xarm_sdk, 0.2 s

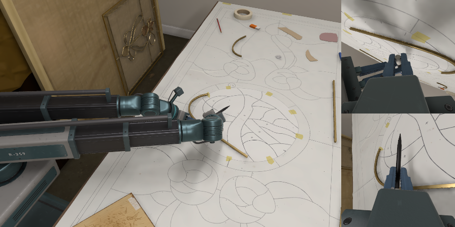R 559 -714 66, 81 16 -57, -34 -66 -67, 9. L 509 -678 58, 50 -62 -61, 44 79 -44, 11. Camera -261 -882 881, 66 28 -70, 39 -92 0
right.set_servo_cartesian([558.9, -714.1, 65.8, -130.5, -28.7, -56.5])
right.set_gripper_position(92)
left.set_servo_cartesian([509.2, -677.7, 57.7, -144.0, 41.6, 176.7])
left.set_gripper_position(112)

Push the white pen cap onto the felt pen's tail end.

right.set_servo_cartesian([554.2, -711.2, 64.7, -130.7, -28.1, -56.0])
right.set_gripper_position(0)
left.set_servo_cartesian([511.9, -678.7, 57.5, -144.2, 41.6, 176.8])
left.set_gripper_position(0)
